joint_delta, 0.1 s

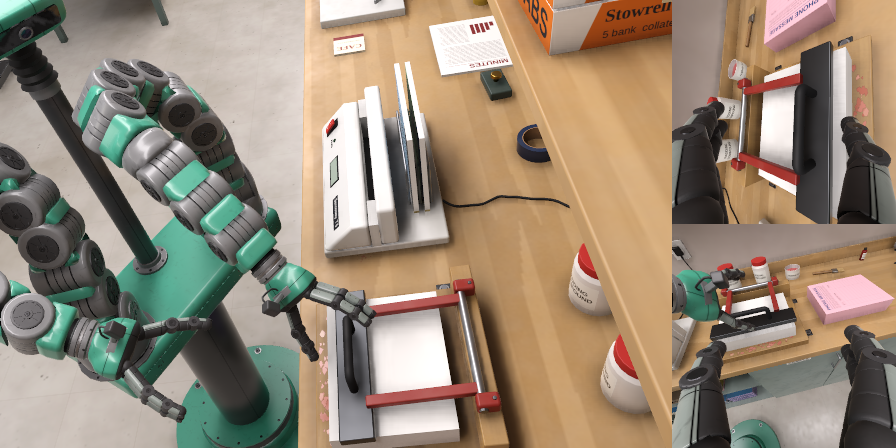R joints 49 -7 15 36 46 14 -5, 456 -262 1167, 80 37 -48, 39 -92 -7, 126, tips 0 -75 146, 12 74 147, -12 74 147. L joints -27 1 -22 29 44 6 34, 599 -76 1090, 76 -9 -64, -61 -41 -68, 126, tips 0 74 146, 12 -73 147, -12 -73 147. Camera 1016 -474 1965, -46 51 -73, 84 52 -16

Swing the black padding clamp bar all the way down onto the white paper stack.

R501500500500500500500500 L539487478481514534507499t500500500i500499500m500499500
